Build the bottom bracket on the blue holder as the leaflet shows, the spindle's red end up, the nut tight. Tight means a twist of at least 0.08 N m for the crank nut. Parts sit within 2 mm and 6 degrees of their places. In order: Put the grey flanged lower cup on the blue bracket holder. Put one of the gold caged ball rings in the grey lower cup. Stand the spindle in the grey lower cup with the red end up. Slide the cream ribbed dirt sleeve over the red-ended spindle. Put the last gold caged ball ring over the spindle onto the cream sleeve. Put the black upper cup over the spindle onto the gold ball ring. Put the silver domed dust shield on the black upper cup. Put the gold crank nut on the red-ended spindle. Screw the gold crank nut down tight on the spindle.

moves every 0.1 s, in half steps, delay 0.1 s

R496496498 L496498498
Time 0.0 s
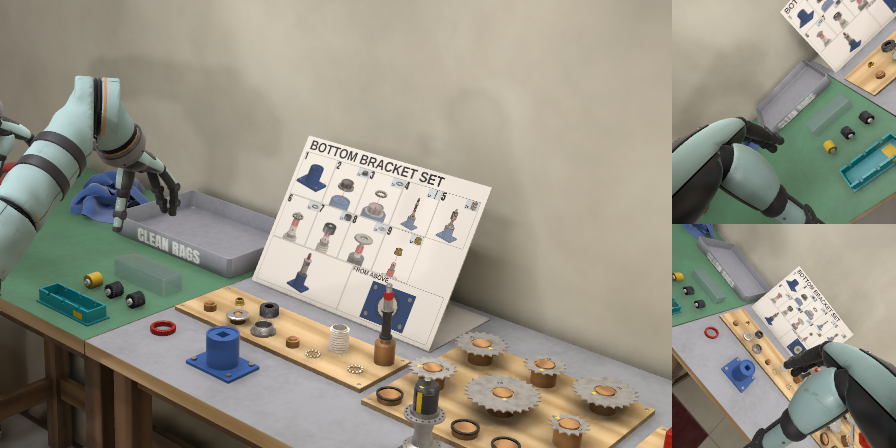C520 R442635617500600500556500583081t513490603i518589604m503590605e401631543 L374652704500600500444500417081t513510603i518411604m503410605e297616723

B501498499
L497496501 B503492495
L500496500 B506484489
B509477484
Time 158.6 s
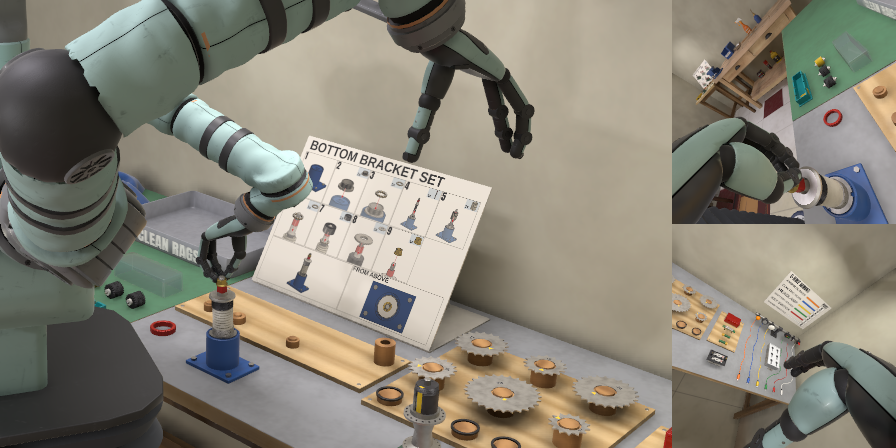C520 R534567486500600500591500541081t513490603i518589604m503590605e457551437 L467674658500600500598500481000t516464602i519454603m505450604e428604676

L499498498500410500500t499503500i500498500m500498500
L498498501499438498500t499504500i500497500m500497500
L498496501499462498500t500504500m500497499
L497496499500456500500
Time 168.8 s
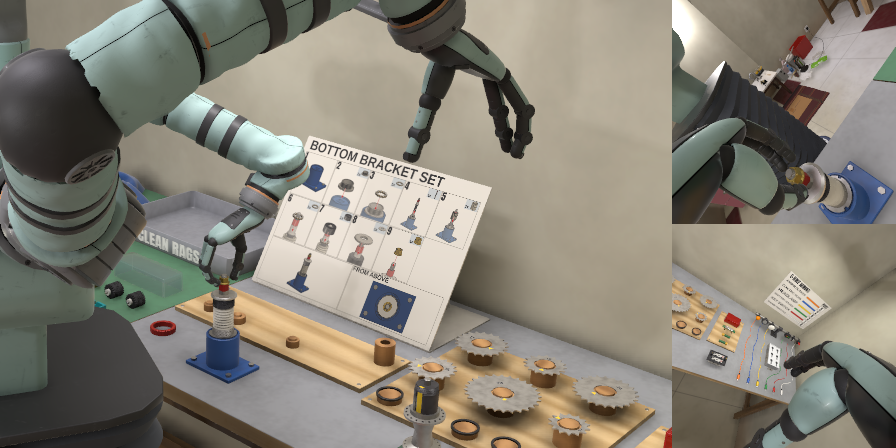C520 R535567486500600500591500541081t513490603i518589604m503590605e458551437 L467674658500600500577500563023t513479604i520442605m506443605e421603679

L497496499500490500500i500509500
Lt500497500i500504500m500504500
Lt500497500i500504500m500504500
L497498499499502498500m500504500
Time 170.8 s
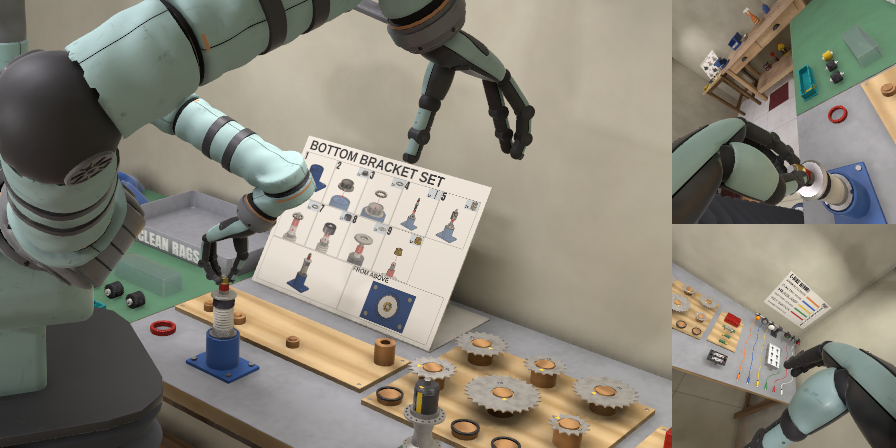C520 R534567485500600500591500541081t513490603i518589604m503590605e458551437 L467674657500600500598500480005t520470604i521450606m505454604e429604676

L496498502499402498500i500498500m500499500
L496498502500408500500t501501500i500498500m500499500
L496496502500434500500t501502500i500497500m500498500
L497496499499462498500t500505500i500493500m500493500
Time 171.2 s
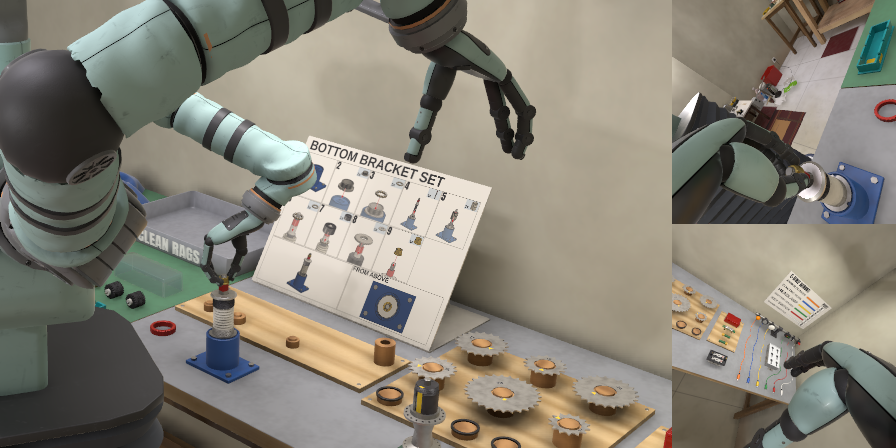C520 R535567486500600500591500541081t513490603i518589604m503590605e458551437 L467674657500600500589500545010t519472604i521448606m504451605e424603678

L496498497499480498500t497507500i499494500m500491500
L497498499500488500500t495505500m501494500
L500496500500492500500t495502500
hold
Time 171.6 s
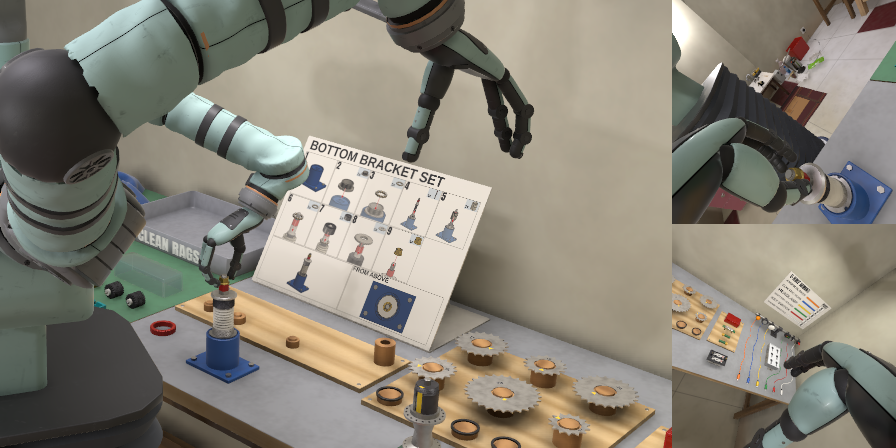C520 R534567485500600500591500541081t513490603i518589604m503590605e458551437 L467674657500600500578500562023t516478604i520442606m505443605e422603679

Lt498500501i500501500
L497498499
L497498499500504500500t499498500i500504499m500502500
L497498499500526500500t499494500i500506500m500504501
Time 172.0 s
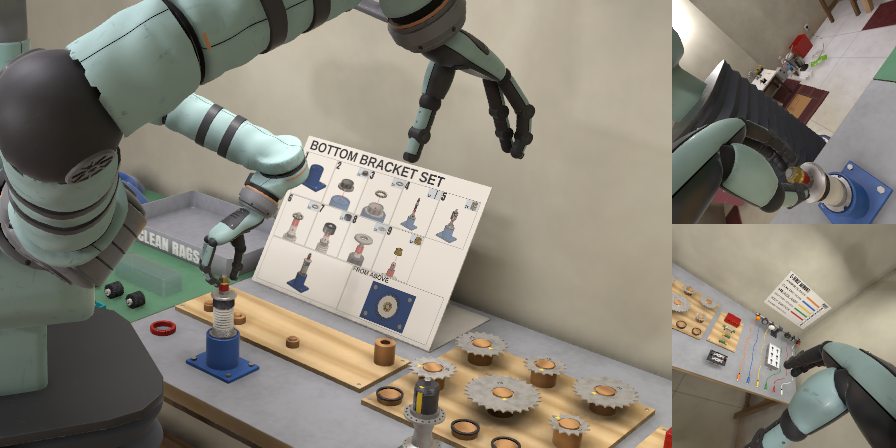C520 R534567486500600500591500541081t513490603i518589604m503590605e457551437 L467674658500600500579500562022t513478605i520443605m505443605e422603679

L499498498500544500500
L499496498500530500500t500495500i500505500m500505500
L497498499500510500500t500498499i500502499m500502499
Lt500494498i499504499m500504499
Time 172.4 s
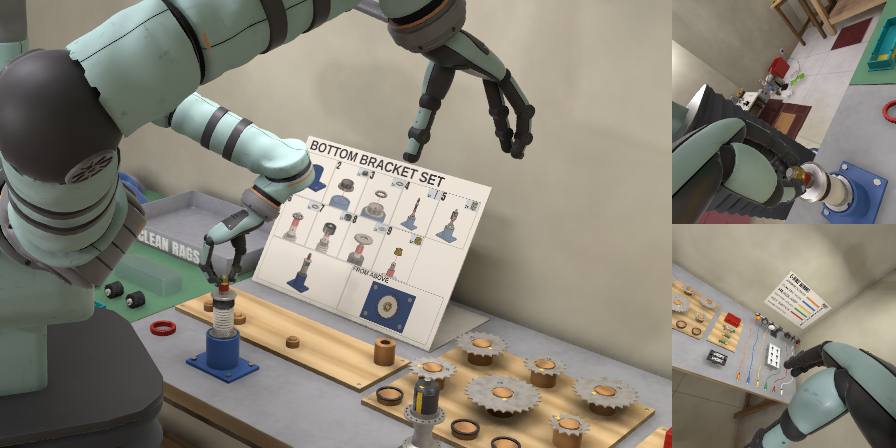C520 R535567485500600500591500541081t513490603i518589604m503590605e457551437 L467674657500600500590500544012t513473605i520449606m505448605e424603678

L498498501500496500500t501489496i499505498m500505498
L498496501500480500500t501493498i499504499m500503499
L497496499500466500500i499504499
L497498499500474500500t501493498i499505499m500503499
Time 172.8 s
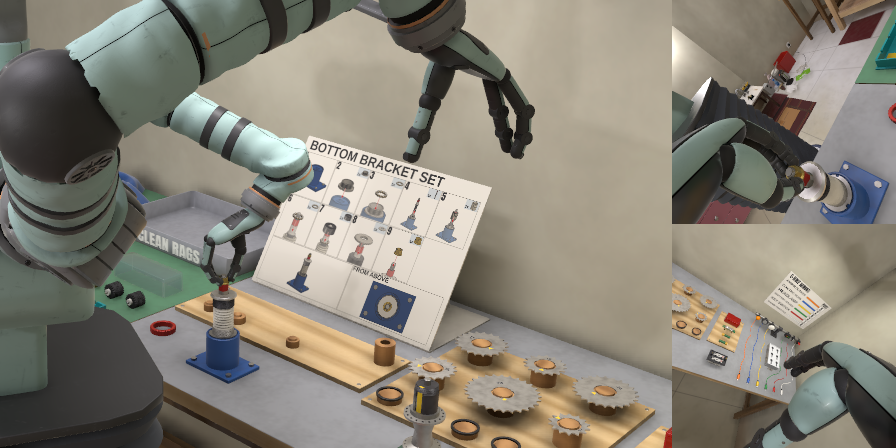C520 R534567486500600500591500541081t513490603i518589604m503590605e457551437 L467674657500600500583500556009t513471604i520449605m505450605e423603678

hold
Lt502492498
hold
Lt501494499i499504499
Lt500498500i500501500m500501500
Lt500501500i500499500m500499500
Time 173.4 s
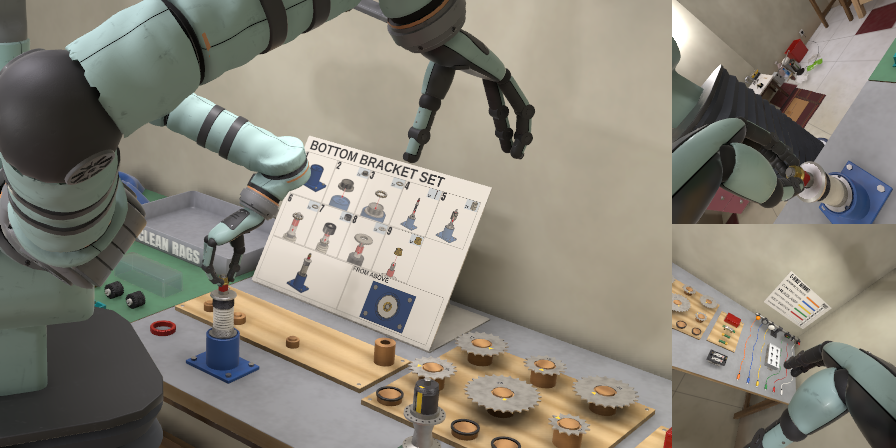C520 R534567486500600500591500541081t513490603i518589604m503590605e458551437 L467674657500600500580500559011t512473604i520449606m506450605e422603678

Lt500501500i500499500m500498500
Lt500502500i500498500m500497500
Lt500503500i500497500m500497500
Lt500504500i500497500m500497500
Lt500502500i500496500m500497500
Lt501501500i500498500
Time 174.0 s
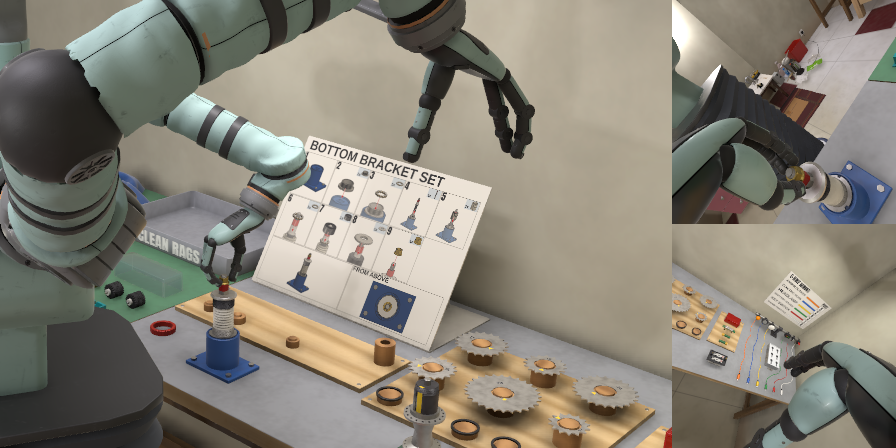C520 R534567486500600500591500541081t513490603i518589604m503590605e457551437 L467674657500600500580500559018t512476604i520446606m506446605e422603678

Lt501501500
hold
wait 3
L497480499502498499500t500506500i500495499m500495500
L497462499504494498500t500511500i500489499m500489500
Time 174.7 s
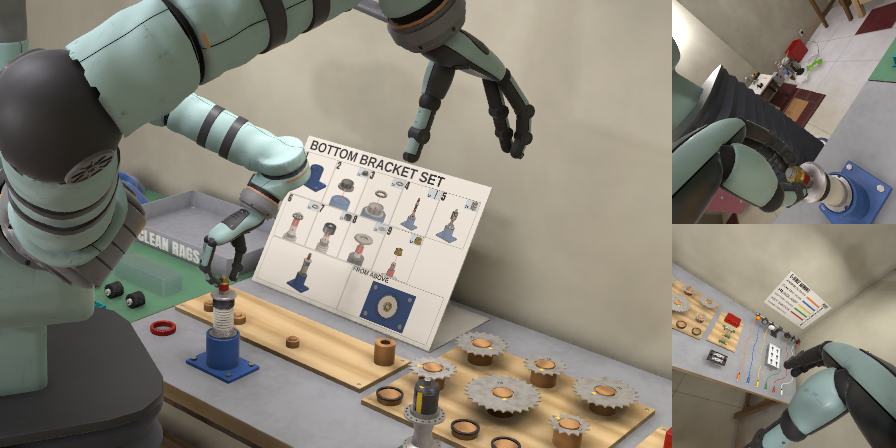C520 R534567486500600500591500541081t513490603i518589604m503590605e457551437 L467674657500600500580500559020t513477604i520444606m506444605e422603678

L497452499506484494500t500511500i500489500m500489500
L496448497510474490500
L496444497512472489500t500504500
L496444497512472489500
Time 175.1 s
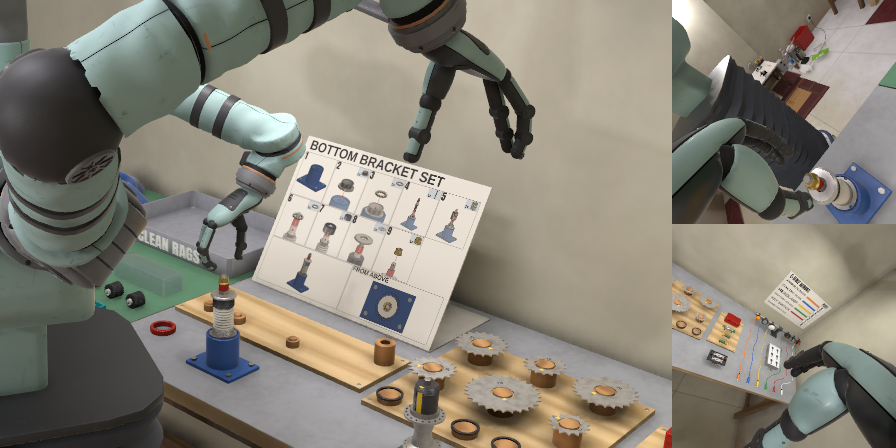C520 R535567486500600500591500541081t513490603i518589604m503590605e457551437 L467665657504600506573493568042t512488604i520433605m506433605e417596680

L496446497510470490500
L497446499511472492500
L497452499511476492500
L498462496508480493500
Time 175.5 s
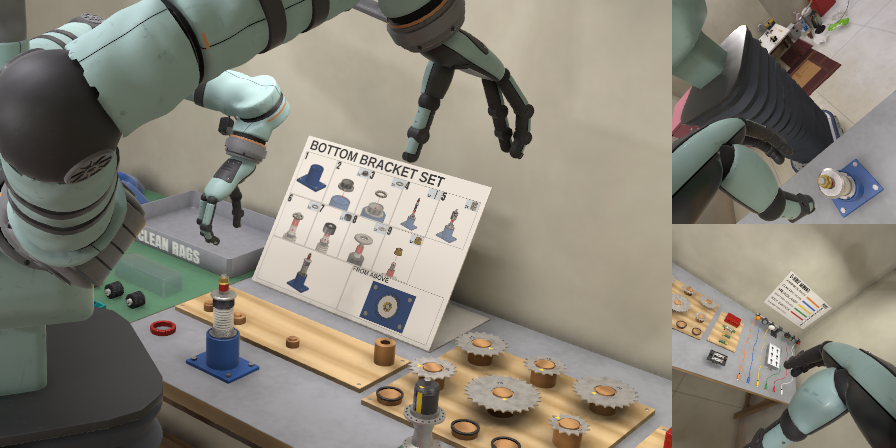C520 R534567486500600500591500541081t513490603i518589604m503590605e458551437 L467653657510598517555480581044t512489604i520432605m506432605e410588682

L499478498503488496500
hold
L497498499
hold
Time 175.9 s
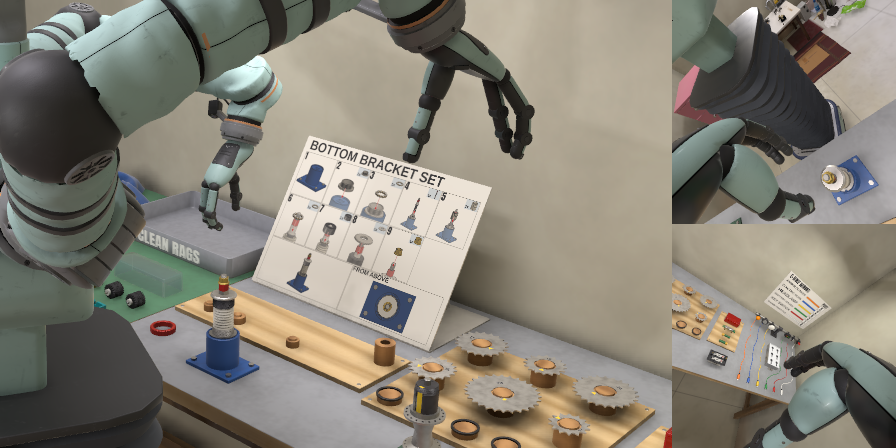C520 R534567486500600500591500541081t513490603i518589604m503590605e458551437 L467648657512597522546475585044t512489604i520432605m506432605e407585682

hold
hold
hold
hold
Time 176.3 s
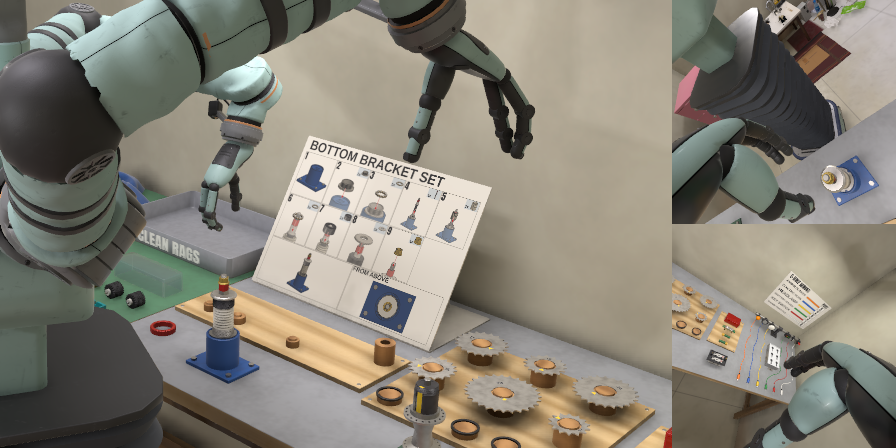C520 R535567486500600500591500541081t513490603i518589604m503590605e458551437 L467648657512597521546476585044t512489604i520432605m506432605e407585682

hold
hold
hold
hold
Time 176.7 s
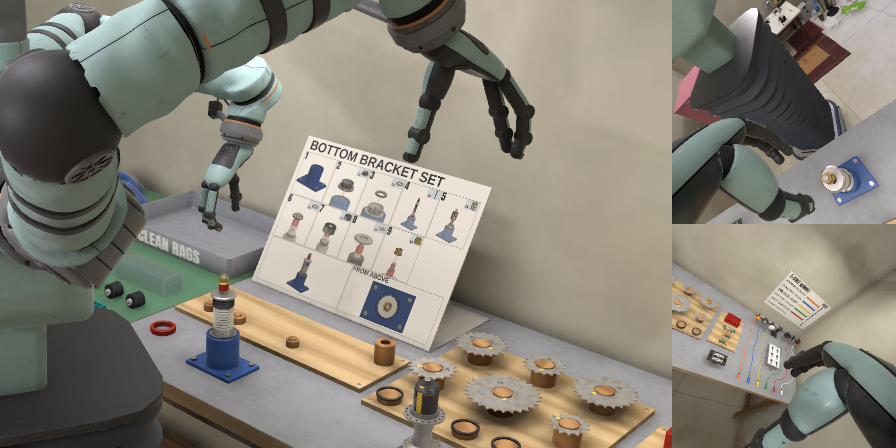C520 R534567486500600500591500541081t513490603i518589604m503590605e458551437 L467648657512597521546476585044t512489604i520432605m506432605e407585682

done
